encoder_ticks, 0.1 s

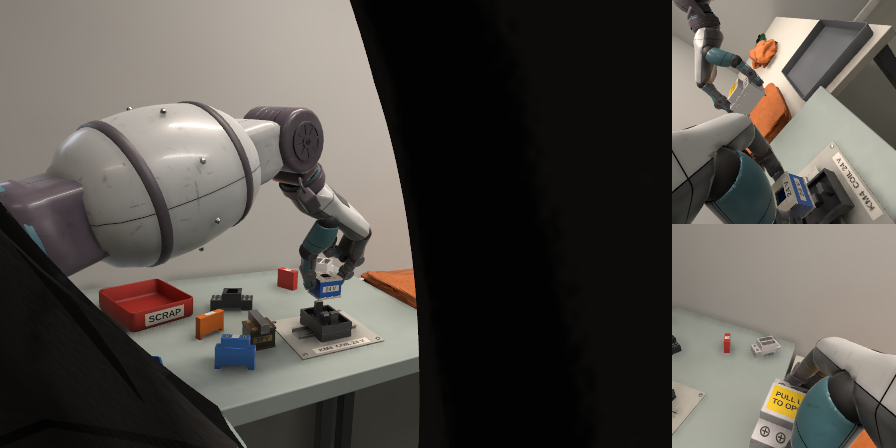R joints 89 67 -46 108 -106 65 -137, 765 -331 135, 1 35 -94, 100 0 1, 77, tips 22 11 154, 29 111 158, 6 105 155. L joints 103 29 -65 102 74 -67 -28, 756 -76 100, 35 1 -94, -3 100 0, 20, tips 22 -29 153, 23 -84 155, 9 -56 78. Torso joints 363. Base. Camera 215 243 301, 84 -51 -18, -51 -86 6
3060,2808,1525,3274,839,2784,484,77,22,11,154,29,111,158,6,105,155,3220,2378,1309,3209,2888,1289,1728,20,22,-29,153,23,-84,155,9,-56,78,363,0,0,2048

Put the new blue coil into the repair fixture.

3060,2809,1525,3275,840,2783,484,62,25,54,145,28,100,159,6,89,153,3210,2372,1305,3200,2889,1297,1706,4,23,-50,147,26,-63,149,9,-56,78,363,0,0,2048
